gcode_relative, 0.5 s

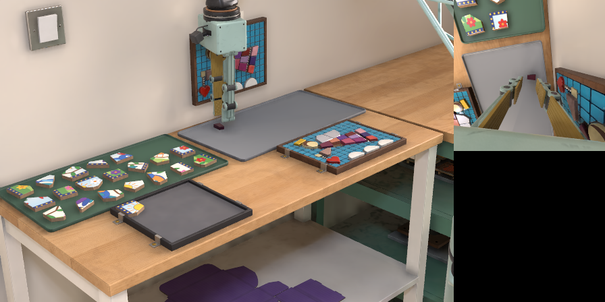R 813 79 57, 1 0 -100, 97 -26 1, 41. Camera -598 1236 723, 71 -58 -39, -64 -76 -2

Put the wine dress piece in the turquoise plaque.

G91 G1 X5.2 Y2.6 Z-4.9 A-0.2 B0.1 C1.6 S40.5
